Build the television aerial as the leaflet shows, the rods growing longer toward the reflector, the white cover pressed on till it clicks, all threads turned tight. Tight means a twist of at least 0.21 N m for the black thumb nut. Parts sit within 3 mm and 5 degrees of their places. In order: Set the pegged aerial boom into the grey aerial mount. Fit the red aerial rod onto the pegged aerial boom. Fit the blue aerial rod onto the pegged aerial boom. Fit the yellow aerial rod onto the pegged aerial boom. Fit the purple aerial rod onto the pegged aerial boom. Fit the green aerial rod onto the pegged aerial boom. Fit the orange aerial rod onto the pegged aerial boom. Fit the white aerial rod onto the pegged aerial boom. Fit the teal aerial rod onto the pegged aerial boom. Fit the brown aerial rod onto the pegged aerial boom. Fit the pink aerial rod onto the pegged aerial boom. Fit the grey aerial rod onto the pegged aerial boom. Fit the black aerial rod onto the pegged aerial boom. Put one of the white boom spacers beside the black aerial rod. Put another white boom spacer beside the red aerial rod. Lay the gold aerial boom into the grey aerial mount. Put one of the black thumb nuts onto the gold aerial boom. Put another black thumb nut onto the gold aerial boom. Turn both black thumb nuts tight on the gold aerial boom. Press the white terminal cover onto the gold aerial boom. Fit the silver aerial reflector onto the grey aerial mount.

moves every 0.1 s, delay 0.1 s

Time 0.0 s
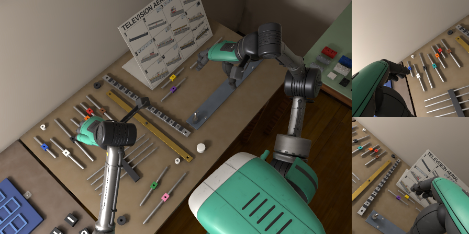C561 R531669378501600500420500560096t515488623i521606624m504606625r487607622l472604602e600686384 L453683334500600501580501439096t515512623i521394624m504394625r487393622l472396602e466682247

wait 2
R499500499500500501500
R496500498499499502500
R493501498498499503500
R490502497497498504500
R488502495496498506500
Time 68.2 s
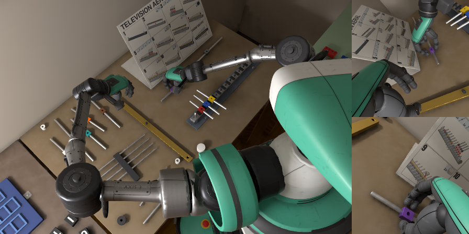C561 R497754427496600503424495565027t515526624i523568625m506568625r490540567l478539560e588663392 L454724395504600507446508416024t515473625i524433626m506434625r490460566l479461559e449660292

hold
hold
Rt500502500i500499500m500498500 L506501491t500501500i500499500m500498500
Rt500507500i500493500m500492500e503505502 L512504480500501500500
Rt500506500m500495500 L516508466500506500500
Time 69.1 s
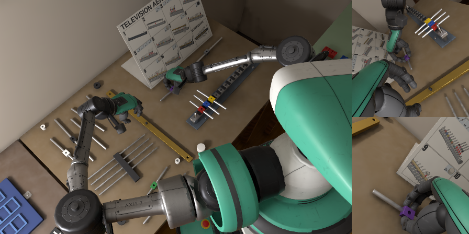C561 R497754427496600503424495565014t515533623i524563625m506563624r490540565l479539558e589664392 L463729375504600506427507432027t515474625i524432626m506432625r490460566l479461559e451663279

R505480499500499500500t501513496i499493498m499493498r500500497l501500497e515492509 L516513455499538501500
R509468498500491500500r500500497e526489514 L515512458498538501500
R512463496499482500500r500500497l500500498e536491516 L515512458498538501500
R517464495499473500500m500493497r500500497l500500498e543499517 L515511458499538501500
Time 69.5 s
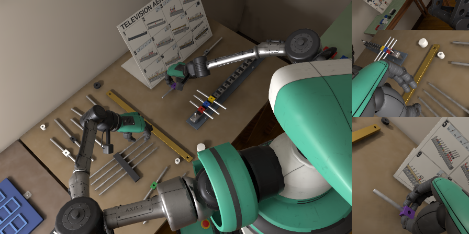C561 R500745426497600503420496559013t515534623i523563625m506562625r490540561l479539555e594661395 L469734357504600503403505477027t515474625i524432626m506432625r490460566l479461559e452665275

R522470493500467500500e544506515 L515512457499538501500
R526477492500464500500i499493498r500501497l500501498 L516513454499539501500
R527484491499463500500 L517515451499537501500
R529492490499463500500 L517518450499530501500
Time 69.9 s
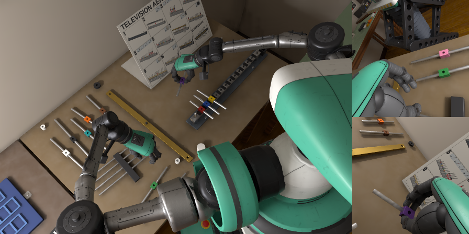C561 R507735424496600503403496525013t516534623i523562625m506562625r490540558l479539553e611662401 L475739342503600501403502523027t515474625i524432626m506432625r490460566l479461559e452665273

R530496490499463501500 L516519455499522500500e509506479
R531498490499464501500r499501499l500501499 L511519467499512500500e506505485
R531500490499464500500 L506517482
R533502490499464500500 L502511492
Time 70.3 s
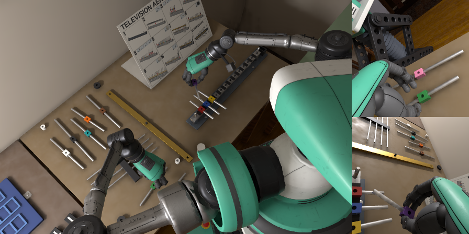C561 R519732420496600501403496476013t515534623i523562625m506562625r490541557l479540552e622671403 L481746325502600500415501553027t515474625i524432626m506432625r490460566l479461559e455667265

R535504489499465500500r500502499l500501500
R536507489499469500500e510506499
R535510489499476500500
R528512490499486500500
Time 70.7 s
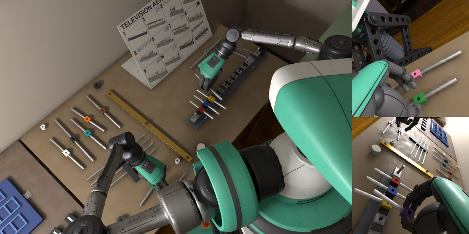C561 R534734416496600500427497431013t515534623i523562625m506562625r490543556l478542551e626675402 L481749323502600499415502553027t515474625i524432626m506432625r490460566l479461559e455667265

R519512493
R510508496
hold
L500500500
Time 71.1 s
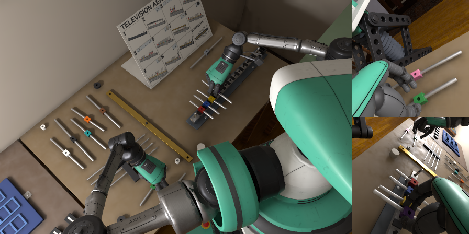C561 R541738413495600499433496426013t515534623i523562625m506562625r490543556l478542551e632677401 L481749323502600499415502553027t515474625i524432626m506432625r490460566l479461559e455667265

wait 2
R501504500500497499500 L500506500500501500500
R501508500500495499500 L500512501500502500500
R501510500 L500515501
R500509500 L500512500500501500500
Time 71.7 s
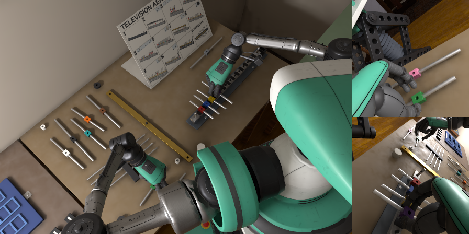C561 R541740413497600499436497423013t515534623i523562625m506562625r490543556l478542551e630678401 L481752323502600499416502554027t515474625i524432626m506432625r490460566l479461559e454667267

L500507499
hold
hold
hold
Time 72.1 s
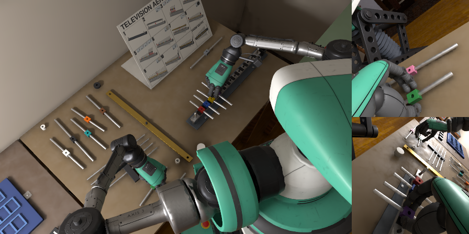C561 R541742413496600498436496423013t516533624i523562625m506561624r490543556l478542551e630679401 L481755323502600499416502555027t515474625i524432626m506432625r490460566l479461559e454667269

R500503500t500507498i500496499m500497499 L500500501t500494500i500506500m500506500
R500503500501500500500t500501500i500501500m500500501 Lm500511500
Rt500499500m500501500 Lt500494500i500506500m500505500
Rt500499500i500502500m500502500 Lt500494500i500506500m500506500
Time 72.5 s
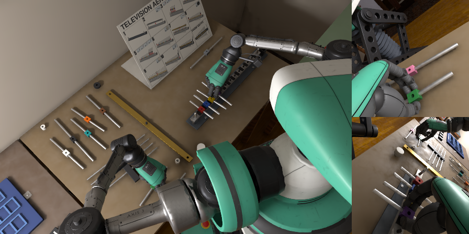C561 R541742413496600499436497423015t516532624i524563625m506561624r490543556l478542551e630679401 L481755323502600499416502555017t515470625i524438626m506439626r490460566l479461559e454667269

R500501500t500499499i500502500m500503500 Lt501495499i500503499m500502499
R500499500 L500499501t501489496i499505498m500505497r500500498l500500498
R500495500i500502500m500503501 L502491503t502483494i498507497m500507496r500500497
R500491500m500503501 L506479508t502482494m499508496l501500497
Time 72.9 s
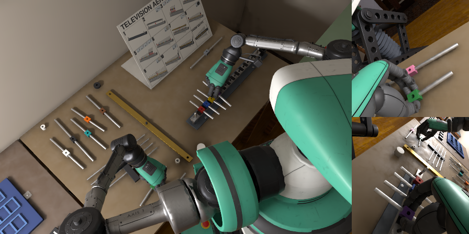C561 R541742414496600499436497423017t516531623i523564625m506562623r490543556l478542551e630679401 L481755323502600499416502555014t515469625i524439626m506440625r490460566l479461559e454667269

R500486500t500499500 L515468516i499509497m499509497r500500497
R501484500t499498501m500501501r500499502l500500502e502490502 L524464525r500500497l501499497
R507483504i500500501m500501501r500498506l501498505 L537470534r500500497
R515484508499501500500t499498501m500501501r500498504l500499503 L546481540t501483494r500500497l500500498
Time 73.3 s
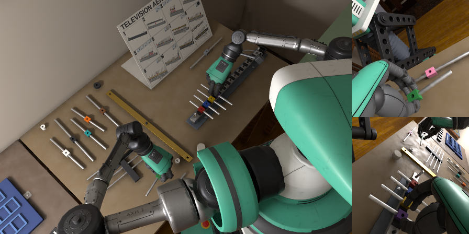C561 R542736413496600499437497423021t516529624i523565625m506565625r490542557l478542552e631677402 L488742331501600500416501555013t515468624i524440625m506440625r490460561l479460555e453666271

R527482515499507500500r500497504l501498505 L552491543500495500500r500500497l500500498
R537480520499514500500i500501500m500501500r500498504l500500503 L553495544500489500500
R544479523499523500500e551487490 L552496545500479499500
R545481523499530501500l500500502e555486485 L549496547501471499500r500499498l500499499
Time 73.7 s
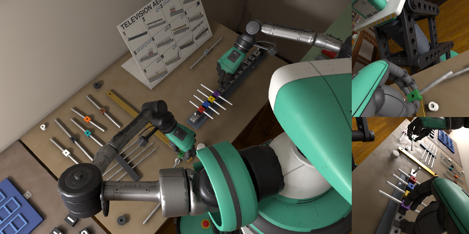C561 R553729420496600499427496432023t515528624i524566626m506566625r490539563l478540557e641673401 L509738348501600499412501547013t515468624i524440625m506440625r490460559l479460553e449664293

R544483523499535501500r500501502e555487480 L544497549501465499500
R542485522499536501500e551490476 L540498551501462499500
R540486521499535501500e546490474 L535498553501461500500r499499499l500499499
R540486521500535501500l501499501e542489472 L531497555501461500500
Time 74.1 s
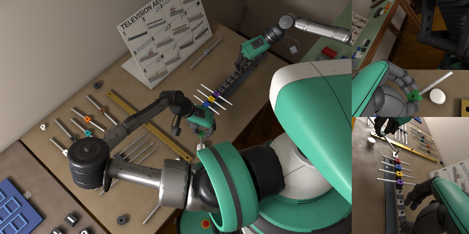C561 R569722428494600500406494468024t515528624i524567625m506566625r490540565l478540559e663668394 L525737365502600499400502507013t515468624i524440625m506440625r491459557l479459552e451663309

R543485523500535501500 L527497558502461500500
R545483524500534501500 L524496561502461499500r500498499
R544484523500528501500 L523497563502463499500
R540486521500520501500 L522498564502467500500
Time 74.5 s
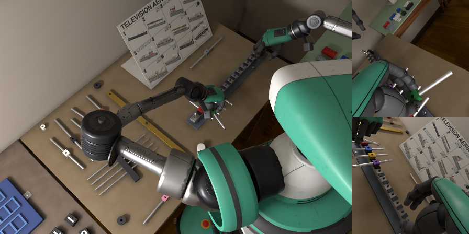C561 R588715439492600503403491521024t515528624i524567625m506566625r490540566l479539560e679664382 L537736392502600500414502449013t515468624i524440625m506440625r490457556l478458551e456659325

R531489517500510500500 L522501560502475500500e533492545
R522493512500503500500 L520504554502484500500
R511495506 L516508539
L511511525502497500500
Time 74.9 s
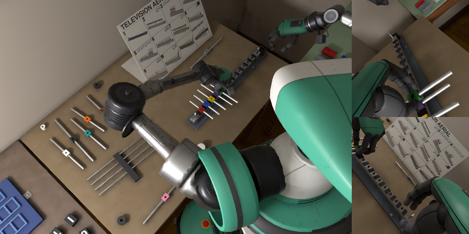C561 R600711446491599504406490534024t515528624i524567625m506566625r490540566l479539560e684663376 L546736414502600501433502426013t515468624i524440625m506440626r490457556l478458551e468655343

L505508512
hold
hold
hold
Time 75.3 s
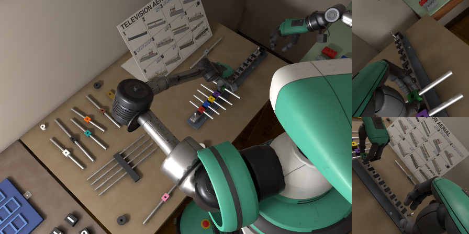C561 R600711446491600504406490533024t515528624i524567625m506566625r490540566l479539560e684663376 L549739419503600502434504425013t515468624i524440625m506440626r490457556l478458551e473658348

hold
hold
L498503500501501501500
L497506500501502502500
R500500500 L497509500
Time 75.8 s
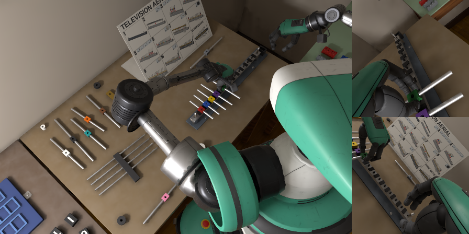C561 R600711446491600504406490533024t515528624i524567625m506566625r490540566l479539560e684663376 L549739419502600503434504425013t515468624i524440625m506440626r490457556l478458551e473658348

L499508500500501500500
L500505499
hold
hold
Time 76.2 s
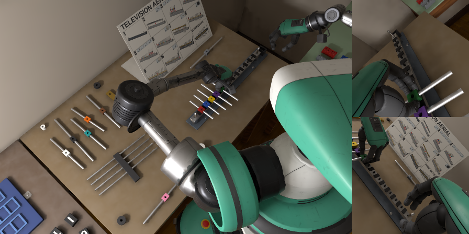C561 R600711446491600504406490533024t515528624i524567625m506566625r490540566l479539560e684663376 L548742419501600504432503427013t515468624i524440625m506440626r490457556l478458551e473660348

hold
L500502500t501492498i499504499m500505498
L500503500t500499500i500501500m500501500
Lt500501500i500499500m500499500
Lt500502500i500498500m500498500
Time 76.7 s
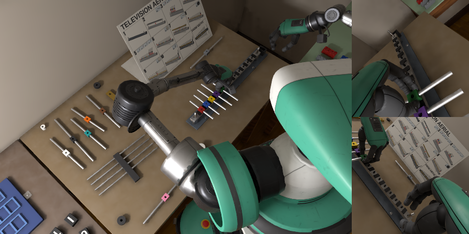C561 R600711446491600504406490533024t515528624i524567625m506566625r490540566l479539560e684663376 L548742419501600504432503427014t515468624i524439626m506440626r490457556l478458551e473660348

L499501499t500502500i500498500m500498500
L499498499t500503500i500497500m500498500
L499495500t500506500m500497499
L499491500t500507500
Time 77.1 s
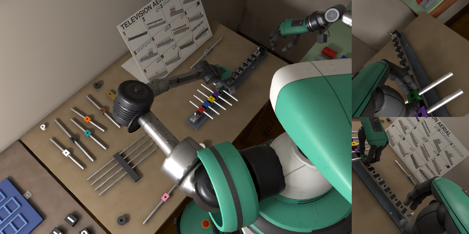C561 R601711446491600504406490533024t515528624i524567625m506566625r490540566l479539560e684663376 L548742419501600503432503427017t514468624i524436626m506437626r490457556l478458551e473660348

L500487499i500499500
L499484499t500506501
L492483498t500500501i500499500m500499501r500501502l501502502e494487493
L482484497t501498501r500502506l500502505e488488487
